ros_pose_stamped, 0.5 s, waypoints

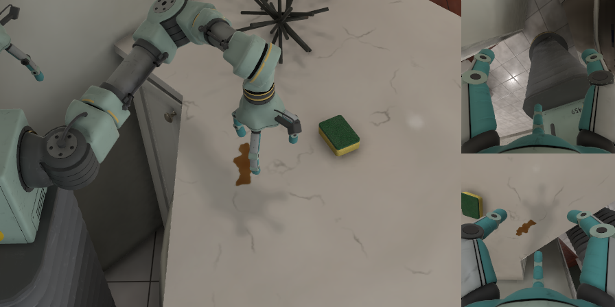R 140 -584 235, 0 -1 -100, -29 96 -1, 106, tips 0 -63 147, 52 30 147, -52 30 147. L 314 -15 287, 0 0 -100, 0 -100 0, 142, tips 0 82 147, 71 -41 147, -71 -41 147. Camera -884 -633 1424, 64 7 -76, 3 -100 -7
right_pose: {position: {x: 0.1398, y: -0.5843, z: 0.2351}, orientation: {x: 0.148, y: -0.989, z: 0.004, w: 0.001}}
right_gripper: {position: 0.1060}
right_thumb: {thumb_x: 0.0000, thumb_y: -0.0633, thumb_z: 0.1468}
right_index: {index_x: 0.0517, index_y: 0.0302, index_z: 0.1468}
right_middle: {middle_x: -0.0517, middle_y: 0.0302, middle_z: 0.1468}
left_pose: {position: {x: 0.3140, y: -0.0152, z: 0.2866}, orientation: {x: -1.000, y: 0.000, z: 0.001, w: 0.001}}
left_gripper: {position: 0.1421}
left_thumb: {thumb_x: 0.0000, thumb_y: 0.0820, thumb_z: 0.1466}
left_index: {index_x: 0.0711, index_y: -0.0410, index_z: 0.1465}
left_middle: {middle_x: -0.0711, middle_y: -0.0411, middle_z: 0.1465}

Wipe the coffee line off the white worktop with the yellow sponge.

right_pose: {position: {x: 0.2384, y: -0.6683, z: 0.1784}, orientation: {x: 0.300, y: -0.954, z: 0.015, w: -0.003}}
right_gripper: {position: 0.1026}
right_thumb: {thumb_x: 0.0000, thumb_y: -0.0590, thumb_z: 0.1468}
right_index: {index_x: 0.0516, index_y: 0.0293, index_z: 0.1468}
right_middle: {middle_x: -0.0515, middle_y: 0.0293, middle_z: 0.1469}
left_pose: {position: {x: 0.3139, y: -0.0151, z: 0.2865}, orientation: {x: -1.000, y: 0.000, z: 0.000, w: 0.000}}
